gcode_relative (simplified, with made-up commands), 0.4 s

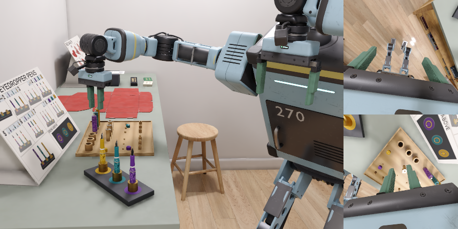R 450 -598 165, 1 0 -100, 28 -96 0, 28. L 363 42 326, 0 0 -100, 0 -100 0, 110. Base. Camera 1083 393 526, -68 -66 -32, -71 71 2

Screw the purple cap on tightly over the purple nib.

T1 G91 G1 X-45.2 Y-83.1 Z-19.8 A-0.4 B0.4 C16.9 S28.1
